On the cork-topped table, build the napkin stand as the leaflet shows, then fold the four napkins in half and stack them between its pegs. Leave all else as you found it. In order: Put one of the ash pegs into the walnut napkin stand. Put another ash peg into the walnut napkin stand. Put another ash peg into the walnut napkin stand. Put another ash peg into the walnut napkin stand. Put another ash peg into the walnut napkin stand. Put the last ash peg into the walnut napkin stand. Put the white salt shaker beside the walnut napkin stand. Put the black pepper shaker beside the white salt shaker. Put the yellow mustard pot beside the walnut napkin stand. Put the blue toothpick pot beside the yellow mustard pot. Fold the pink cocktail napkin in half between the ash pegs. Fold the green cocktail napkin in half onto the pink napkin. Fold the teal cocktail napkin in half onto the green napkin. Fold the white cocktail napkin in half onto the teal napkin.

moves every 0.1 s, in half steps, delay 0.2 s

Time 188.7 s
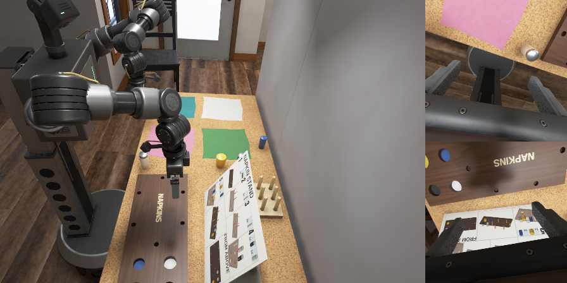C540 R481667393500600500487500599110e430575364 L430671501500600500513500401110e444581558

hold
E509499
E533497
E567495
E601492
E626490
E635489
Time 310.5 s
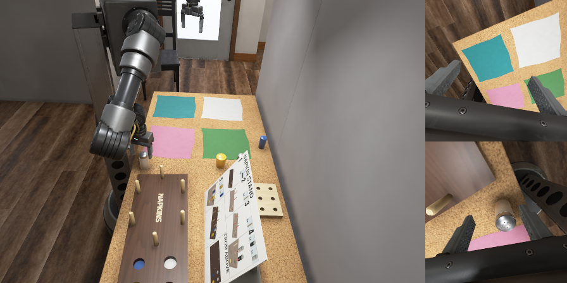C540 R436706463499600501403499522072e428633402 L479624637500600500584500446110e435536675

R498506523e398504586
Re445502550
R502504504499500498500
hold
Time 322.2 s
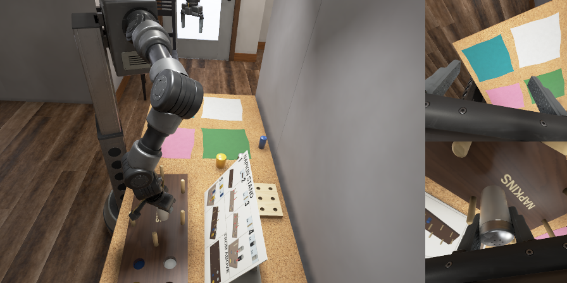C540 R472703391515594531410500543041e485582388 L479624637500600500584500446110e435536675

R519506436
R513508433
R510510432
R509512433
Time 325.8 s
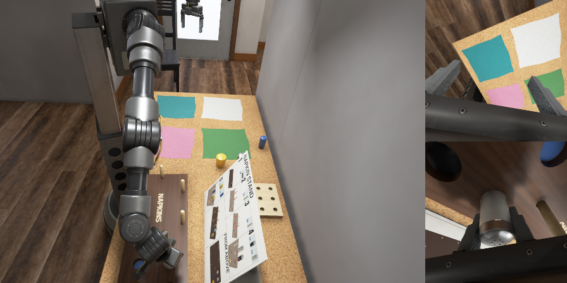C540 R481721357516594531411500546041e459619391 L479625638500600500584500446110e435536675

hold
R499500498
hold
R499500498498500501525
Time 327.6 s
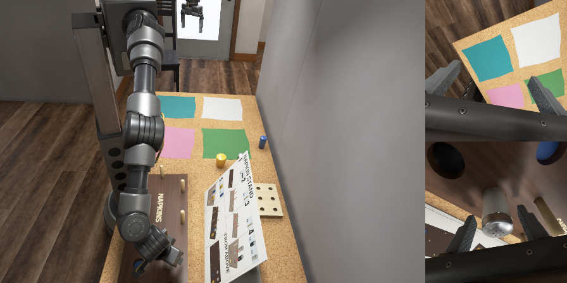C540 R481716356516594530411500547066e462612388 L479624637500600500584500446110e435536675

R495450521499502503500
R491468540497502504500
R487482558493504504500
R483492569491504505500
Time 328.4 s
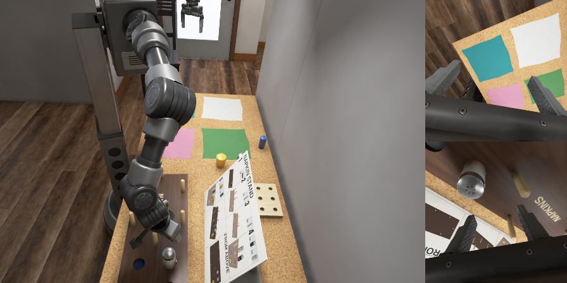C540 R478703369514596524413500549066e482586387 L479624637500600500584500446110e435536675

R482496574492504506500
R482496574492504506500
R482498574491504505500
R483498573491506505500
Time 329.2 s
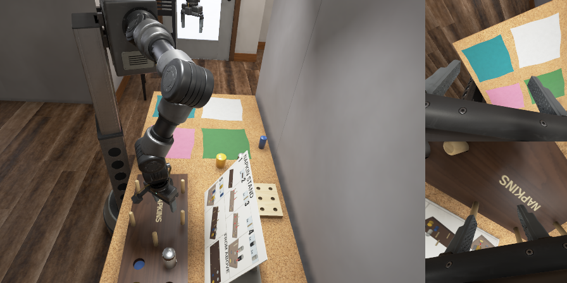C540 R471702399507599511417500556066e491576391 L479624637500600500584500446110e435536675

R482500574490504507500
R483500573492504506500
R485500573492504506500
R492500573494506505500
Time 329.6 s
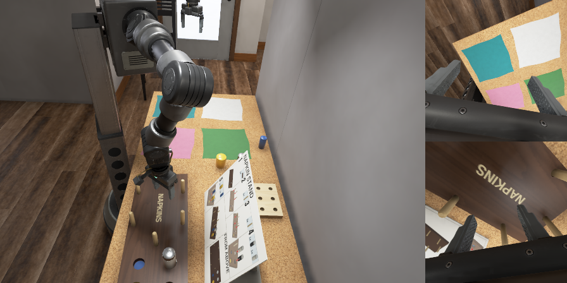C540 R468702413504600505419500559066e490578391 L479624637500600500584500446110e435536675

R503500572496504505500
R514500571497502504500
R525500570
R532500571
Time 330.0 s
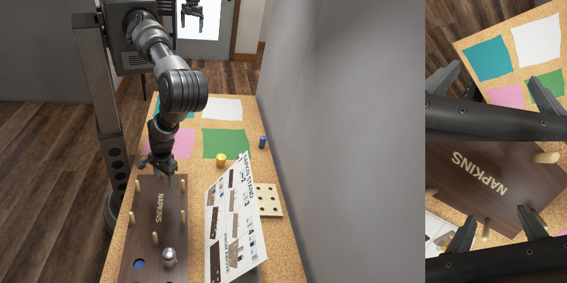C540 R467702425501600501421500561066e488581390 L479624637500600500584500446110e435536675

R534500570
R534500568
R539500563
R549500556
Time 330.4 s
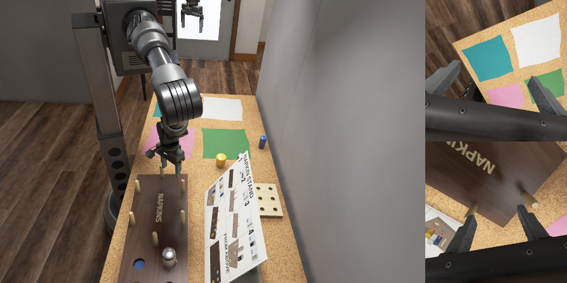C540 R472702439500600500421500561066e486589389 L479624637500600500584500446110e435536675

R557500545500500500503
R563500540
R564500537498500501504
R565500539
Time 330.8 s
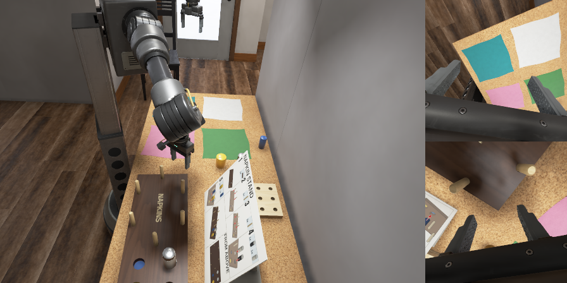C540 R483702451500600501421500561069e486605393 L479624637500600500584500446110e435536675

R565500539
R565500539e548534541
R566502538e555520542
R568502537500500500503e558506540
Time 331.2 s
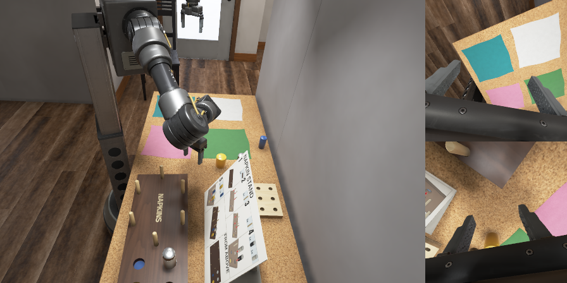C540 R494702457500600501421500561070e490614398 L479624637500600500584500446110e435536675

R569502534e553502538
R570502527e549494535
R571502525e549488534
R573502524e546486533
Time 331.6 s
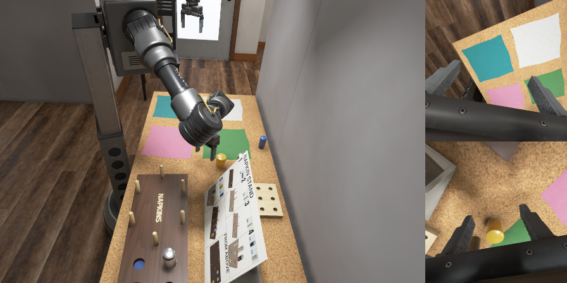C540 R509702465500600501421499562073e503616407 L479624637500600500584500446110e435536675

R574502523e544486534
R574504523e542488535
R574504523e540490536
R573504521e539490536
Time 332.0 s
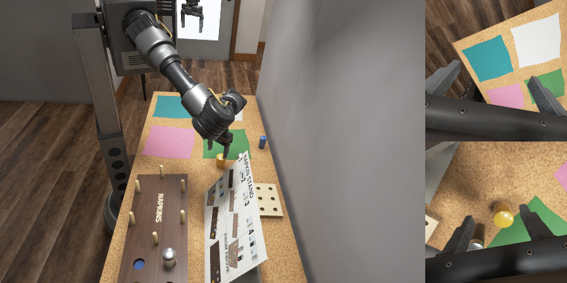C540 R523703469500600501421499562073e512614414 L479624637500600500584500446110e435536675

R573506521e534494536
R573510519e528504537
R568512519
R557512516
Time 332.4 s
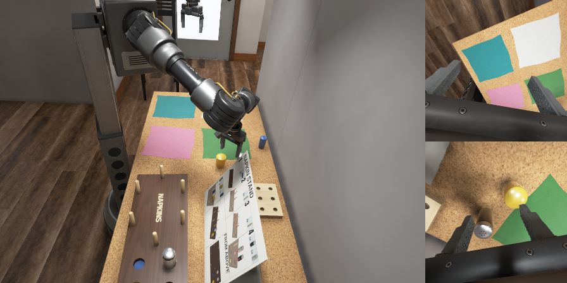C540 R537704473500600501421499561073e519613421 L479624637500600500584500446110e435536675

R548512511
R533508508
R521506505
hold
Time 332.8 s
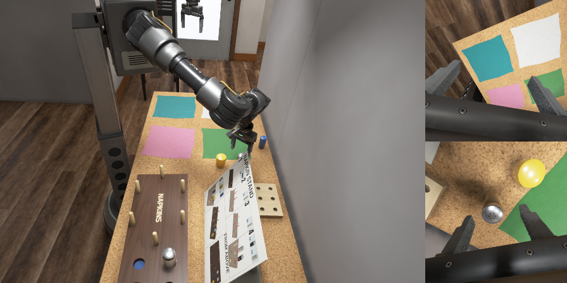C540 R548707475499600501421499561073e522615426 L479624637500600500584500446110e435536675

hold
hold
R502500499
R502510499e501508502 L500510500e500510500
R500526500e503526501 L500526500e500526500
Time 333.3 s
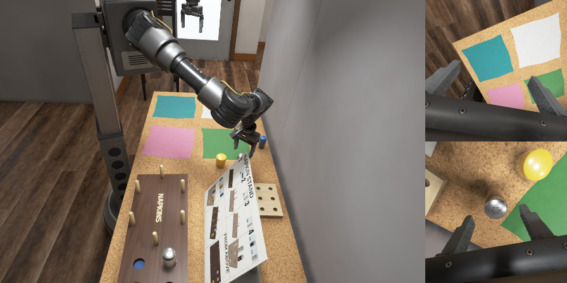C540 R550707476500600501421499561073e522615427 L479624637500600500584500446110e435536675

R498544501e500542500 L500544500e500544500
R500554500e499552503 L500554500e503552501
R502554499e499550503 L500554500e503552501
R500554500e499550503 L500554500e503550501
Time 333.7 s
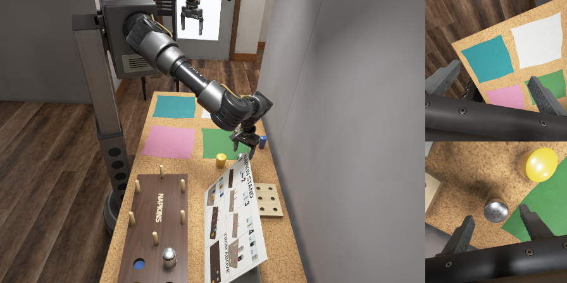C540 R550713476500600501421499562073e523622427 L479630637500600500584500446110e435543675

R498544501e500546500 L500544500e500546500
R497530499e501538497 L500530500e495536498
hold
hold
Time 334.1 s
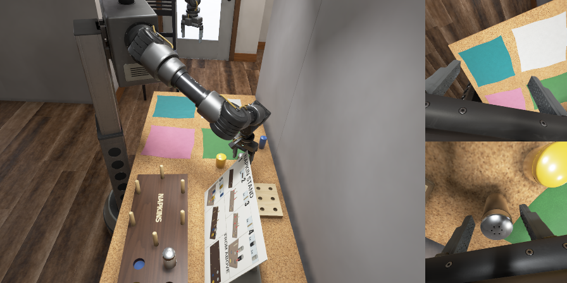C540 R550723476500600501421499561073e522631427 L479640637500600500584501446110e435552675

hold
R500502500
hold
R500502500500500500460 L500502500
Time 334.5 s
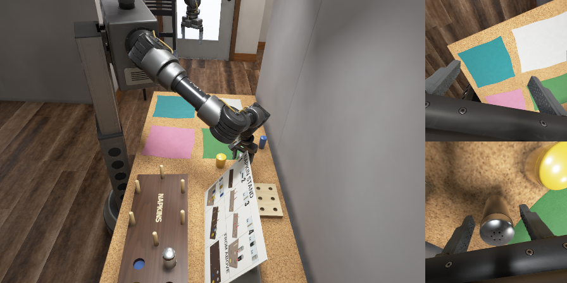C540 R550723476500600501421499562073e523631427 L479641637500600500584500446110e435553675

R500500500500500500460
R500500500500500500460
R500500500500500500460
R500500500500500500460
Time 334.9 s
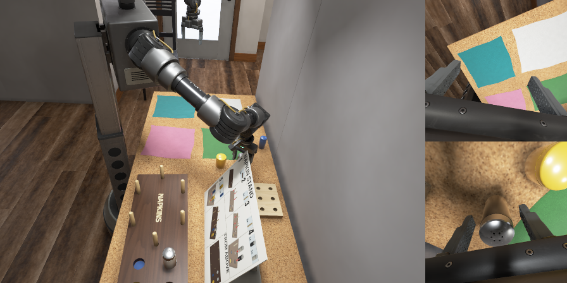C540 R550724476500600501421499561058e523631427 L479641637500600500584500446110e435553675

R500500500500500500490
R500500500500500500490
R500500500500500500490
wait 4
R500494500
R500488500
R500474500e507480496
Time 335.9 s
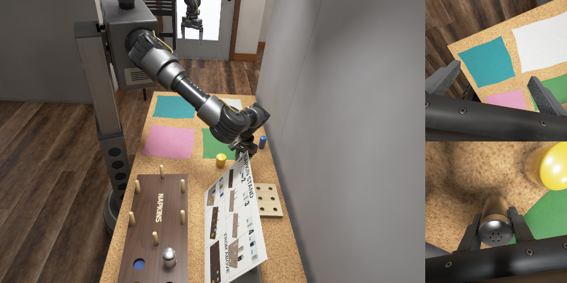C540 R550723476500600501421499561041e523631427 L479641637500600500584500446110e435553675

R500462500e512466494 L498500501
R500446500e517452494
R498436501e517444494
R497430499498500501500e517436494
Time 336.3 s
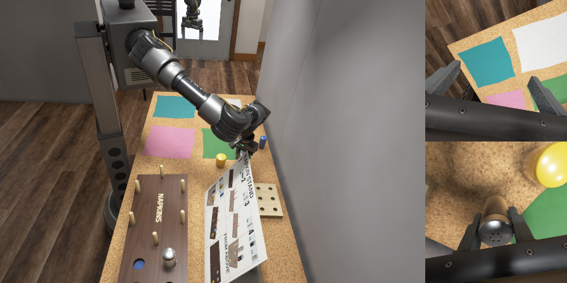C540 R550718476500600501421500561041e524626426 L479641637500600500584500446110e435553675

R490432498e514436493
R478440496e507444487
R462450495e500452482
R448458495e497452481
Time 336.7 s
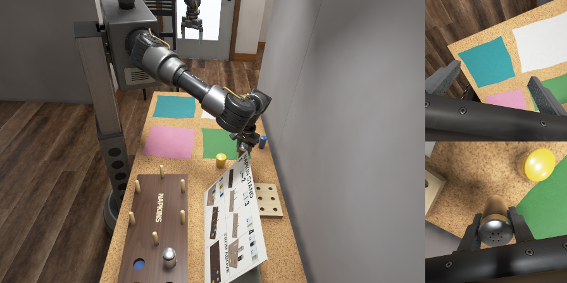C540 R549705476500600500421500562041e527614424 L479641637500600500584500446110e435553675

R441460494e495454482
R439462495500500500500e495458485
R441466494e496456488
R448472495
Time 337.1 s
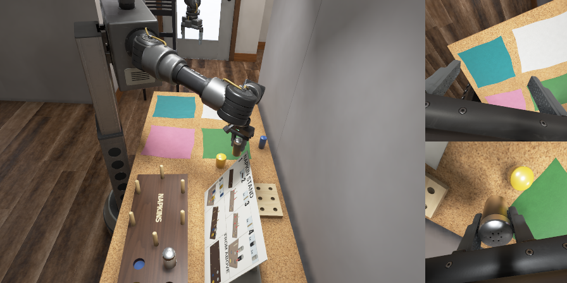C540 R539697475500600500421500561041e526605420 L479641637500600500584500446110e435553675

R458476497e497476495
R470482498e498484496
R481488498e501484502
Re501490502
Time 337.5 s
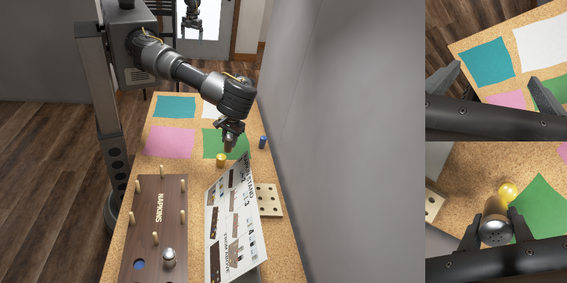C540 R530692474500600500421500561041e525600419 L479641637500600500584500446110e435553675

hold
hold
hold
hold
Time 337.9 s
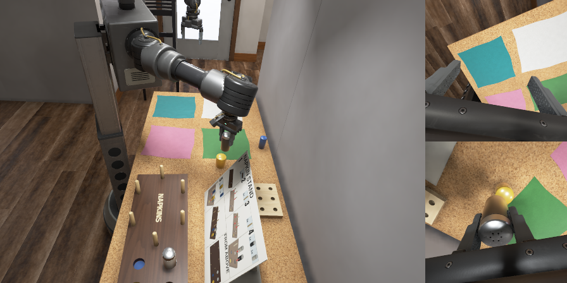C540 R528691474500600500421500562041e525599419 L479641637500600500584500446110e435553675

B500500496
B500500485
B500500469
R498500496 L503498496 B500500453
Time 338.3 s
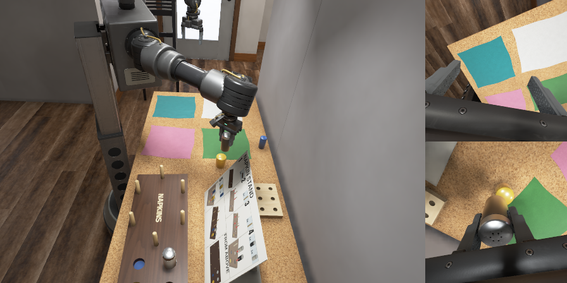C540 R527691472500600500422500563041e524599417 L480641636500600500583500445110e437553674

B500500441
L503498493 B500500432
R498500497 B500500428
B500500428
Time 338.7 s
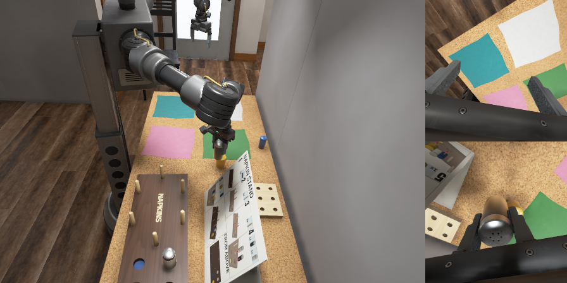C540 R518691457500600500431500573041e510599405 L494641625500600500575500434110e453553670

B500500431
B500500439
B500500451
R501498501 B500500466
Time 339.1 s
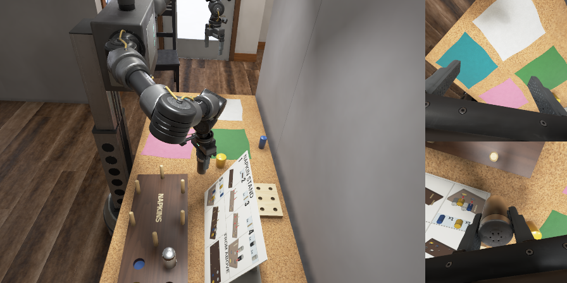C540 R499691434500600500449500586041e476599384 L514641604500600500558501419110e486553655

L499500504 B500500483
R502498504
R502498507 L498502506
R502498504
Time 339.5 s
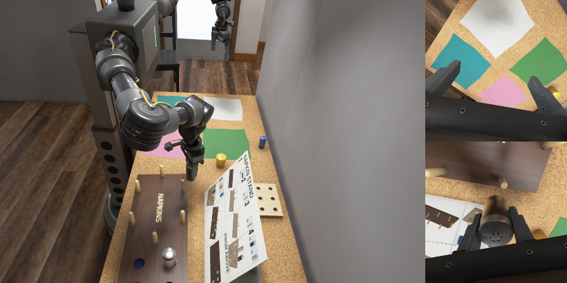C540 R493691428500600500455500589041e466599380 L518641597500600501553501415110e494553650

L499500502
hold
hold
hold
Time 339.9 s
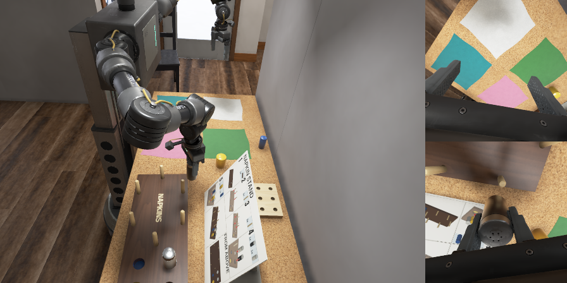C540 R493691429500600500455500589041e467599380 L518641597500600500553500415110e494553650

hold
R499498494
R498498486500498500500
R499500472500496500500
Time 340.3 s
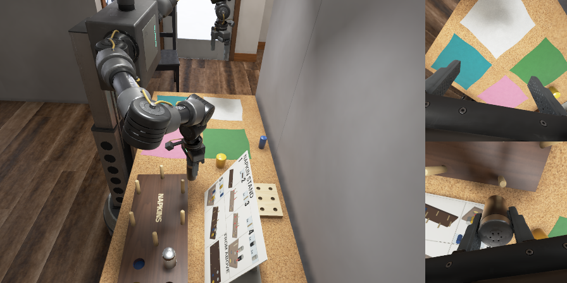C540 R493691429500600500455500589041e467599380 L518641598500600500553500415110e494553650

R499500459500494500500
R497500445500492500500
R496498434500490500500
R498498425500488500500
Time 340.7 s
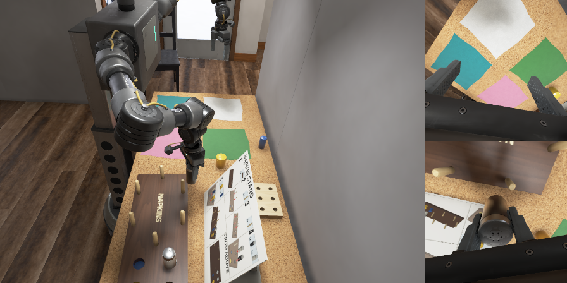C540 R493691421500600500451500587041e460599377 L518641597500600500553500415110e494553650

R497498422498488499500
R496500421498488499500
R496500421498488499500
R497498419500488500500
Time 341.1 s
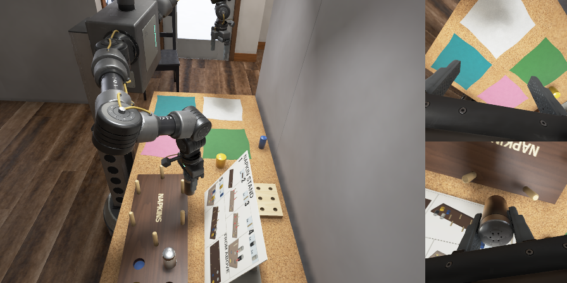C540 R492691407500600500445500583041e448598373 L518641597500600500553500415110e494553650

R497498422500488500500
R497498422500488500500
R497500422498490499500
R497500419498490499500
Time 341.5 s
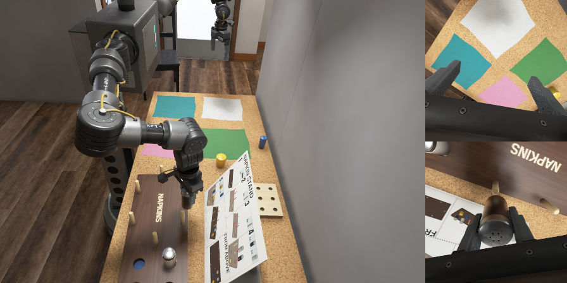C540 R491691393500600500439500579041e442598371 L518641597500600500553500415110e494553650

R494500419498490499500
R490500421499490502500
R488502425499492502500
R486504423500494500500
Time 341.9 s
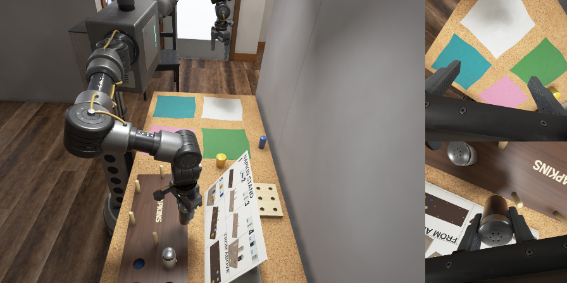C540 R490691378500600500433500575041e436598370 L518641597500600500553500415110e494553650

R485504422
R482504422498496499500
R483504424498496499500
R483506424500494500500
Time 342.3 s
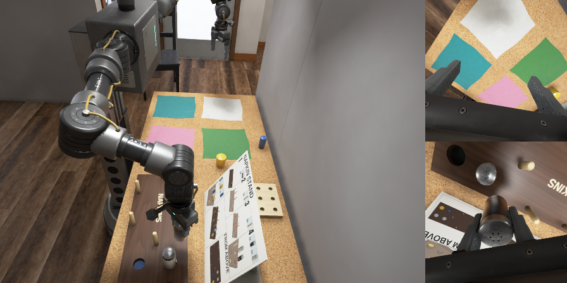C540 R487692361500600501430500572041e432598370 L518641597500600500553500415110e494553650

R483506424
R483506424499496502500
R483506424497496500500
R486518431497496500500e528502504
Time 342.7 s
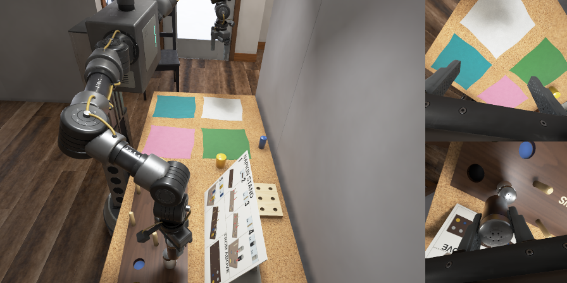C540 R484694347500600501428499570041e434599370 L518641597500600500553500415110e494553650

R487530442498496499500e536506503
R494548459
R495560474
R499560489
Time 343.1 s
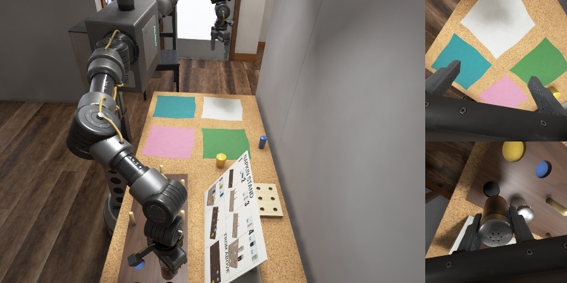C540 R481699335500600500426500568041e440601371 L518641597500600500553500415110e494552650

R499550494
R500536500
R499522502
hold
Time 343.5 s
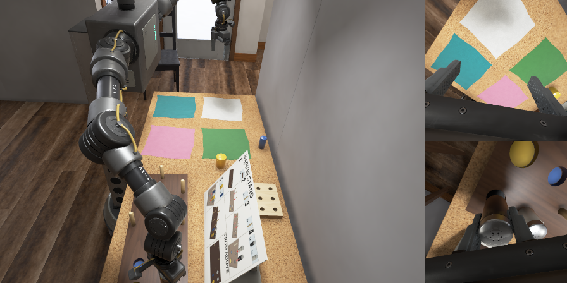C540 R481710333500600500426500568041e445606373 L518641597500600500553500415110e494553650

hold
hold
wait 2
R498500499502500501500
R500502497
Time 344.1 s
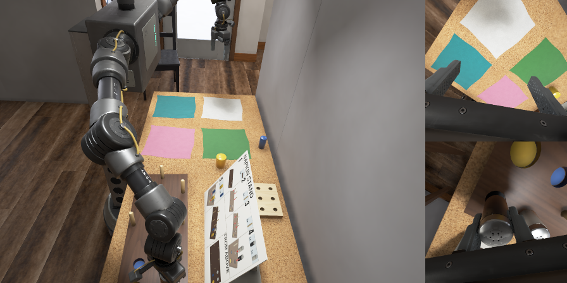C540 R481711333500600500426500568041e446607373 L518641597500600500553500415110e494552650

R500506497
R500508500
R499510502
R500510500
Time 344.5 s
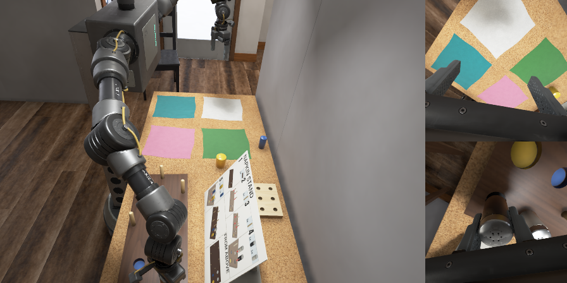C540 R481712333500600501426499568041e447608373 L518641597500600500553500415110e494552650

R500510500
R500510500
R500510500
R500510500
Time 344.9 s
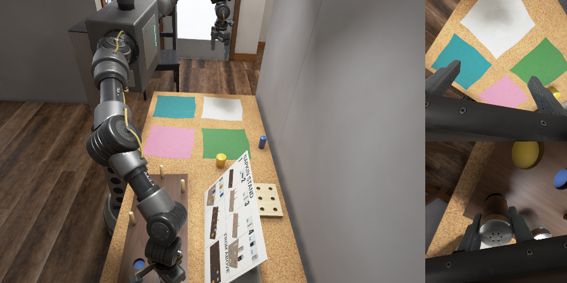C540 R481714333500600501426499568041e448609374 L518641597500600500553500415110e494552650

R499510502
R499510502
R502510501
R500510500
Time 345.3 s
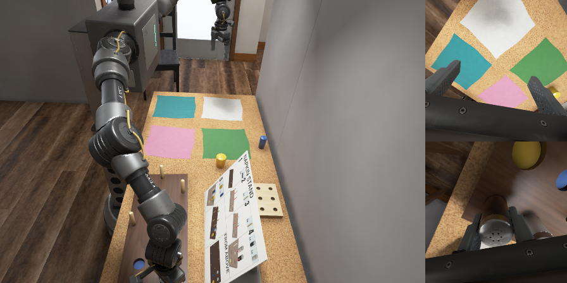C540 R481716333500600501426499568041e449611374 L518641597500600500553500415110e494552650

R500510500
R498510499
R500510500
R499510502
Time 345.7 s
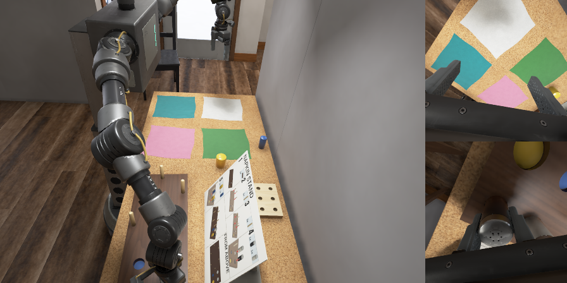C540 R481719333500600501426499568041e450612375 L518641597500600500553500415110e494552650

R499512502
R500510500
R500510500
R500510500
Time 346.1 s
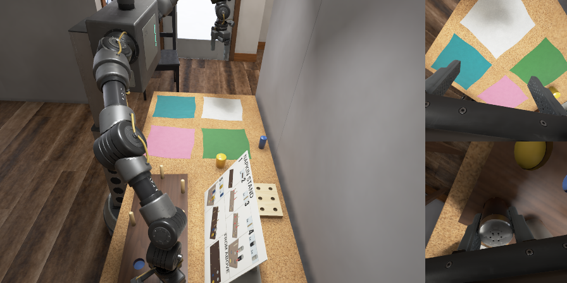C540 R481721333500600501426499568041e450614375 L518641597500600500553500415110e494552650

R500500500
hold
hold
hold
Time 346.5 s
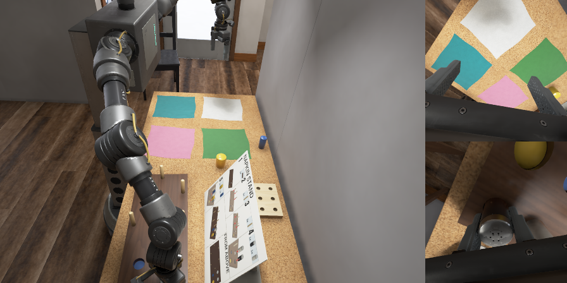C540 R481721333500600500426500568041e451614376 L518641598500600500553500415110e494553650

hold
hold
R498500499500500500521
hold
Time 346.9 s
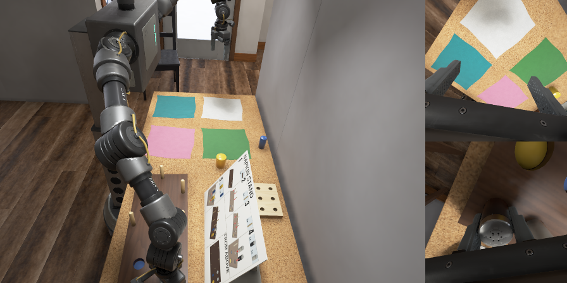C540 R481721333500600501426500568041e451614376 L518641597500600500553500415110e494553650

hold
hold
hold
hold
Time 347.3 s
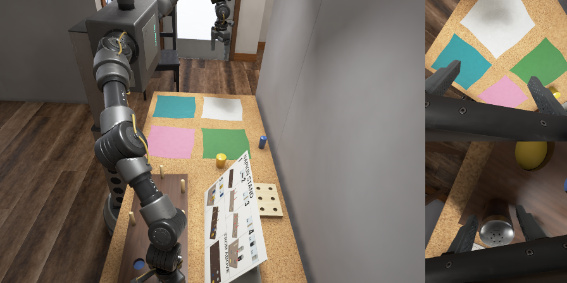C540 R481721333500600501426499568062e451614376 L518641597500600500553500415110e494552650

R499492502
R499482502
R500464500
R502448501
R500430500
